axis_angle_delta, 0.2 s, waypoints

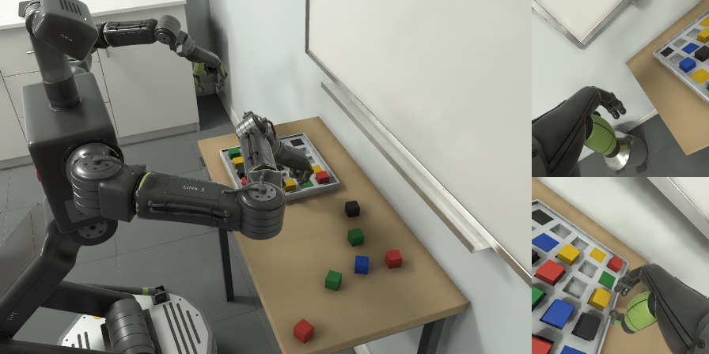R 512 -97 819, 1 4 -100, 99 -12 0, 32, tips 15 25 124, 24 71 125, 7 71 125, -10 42 56, -22 42 51. L 442 339 912, 0 0 -100, -100 9 0, 37, tips 15 -21 124, 23 -73 125, 6 -73 125, -10 -41 66, -21 -39 59. Base. Camera 45 -1077 1669, 30 74 -61, 92 -40 -3

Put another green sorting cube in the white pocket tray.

right position: -0.7 -4.7 1.0; rotation: -0.10 0.01 -1.00 5.5; gripper: 3.3; thumb: 0.0 -0.1 0.0; index: 0.0 0.0 0.0; middle: 0.0 0.0 0.0; ring: 0.0 -0.2 0.6; little: 0.0 -0.1 0.4
left position: 0.0 0.0 0.0; gripper: 3.7; thumb: 0.0 0.0 0.0; index: 0.0 0.0 0.0; middle: 0.0 0.0 0.0; ring: 0.0 0.0 0.0; little: 0.0 0.0 0.0
base: 0.0 0.0 0.0
